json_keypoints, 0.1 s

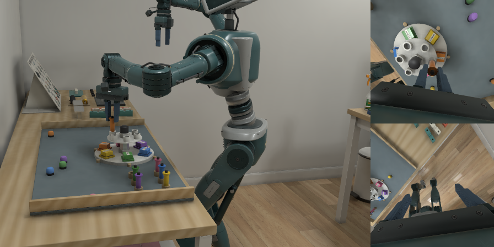R 378 -174 389, 0 0 -100, 0 -100 0, 110. L 371 351 150, 0 0 -100, 100 -5 0, 22. Base. Camera -329 1688 557, 29 -92 -27, -95 -31 4
{"right": {"points": [378.4, -173.8, 509.0, 378.4, -108.8, 389.0, 378.4, -238.8, 389.0]}, "left": {"points": [370.6, 350.7, 270.2, 391.7, 350.0, 150.1, 349.3, 352.2, 150.2]}, "base": [0.0, 0.0, 0.000]}

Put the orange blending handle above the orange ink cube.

{"right": {"points": [378.3, -173.7, 509.0, 378.3, -108.7, 389.0, 378.3, -238.7, 389.0]}, "left": {"points": [370.3, 350.6, 266.3, 387.7, 350.2, 146.3, 353.3, 352.0, 146.2]}, "base": [-0.1, 0.1, 0.000]}
